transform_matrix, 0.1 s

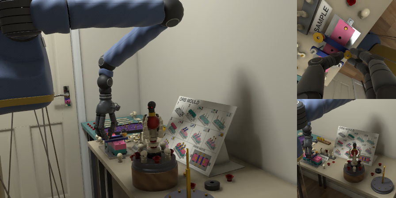R 424 59 101, -3 -1 -100, -86 -51 3, 11, tips 0 -18 175, 15 18 177, -15 13 176. Base. Camera 53 -1442 505, 37 92 -15, 92 -38 -5
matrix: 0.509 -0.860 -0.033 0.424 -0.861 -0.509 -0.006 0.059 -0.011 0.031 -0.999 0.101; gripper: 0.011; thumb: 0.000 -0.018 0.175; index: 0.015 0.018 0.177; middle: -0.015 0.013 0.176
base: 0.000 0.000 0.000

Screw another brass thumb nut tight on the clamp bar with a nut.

matrix: 0.089 -0.995 -0.037 0.426 -0.996 -0.089 0.002 0.056 -0.005 0.037 -0.999 0.102; gripper: 0.000; thumb: 0.000 0.013 0.159; index: 0.015 -0.008 0.166; middle: -0.015 -0.007 0.167
